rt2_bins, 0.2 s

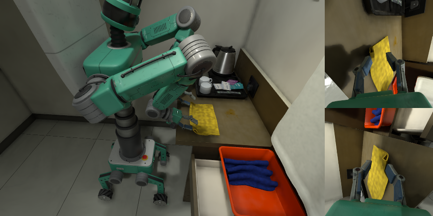R 392 -112 815, 90 -1 -44, -44 0 -90, 38. L 393 88 816, 83 -1 -56, 56 0 83, 38. Base. Camera 287 -686 1400, -7 76 -64, 100 8 -1

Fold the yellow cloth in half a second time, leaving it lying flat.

0 125 135 135 119 161 137 177 121 128 139 117 141 141 171 128 128 128
